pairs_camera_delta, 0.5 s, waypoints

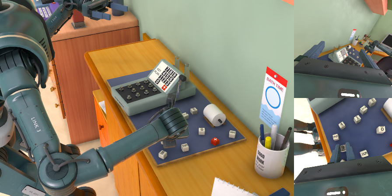R 51 120 1127, -6 28 96, 99 -12 10, 18. L -115 -322 1392, 88 29 -38, -48 44 -76, 110. Base. Camera 1524, -4 -84 -55

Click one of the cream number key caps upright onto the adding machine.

R: position x=-13 y=-109 z=+72 rotation rx=+1.0 ry=+27.0 rz=+17.5 grip=-7 | base forward=+0 left=+0 turn_left=+0.0
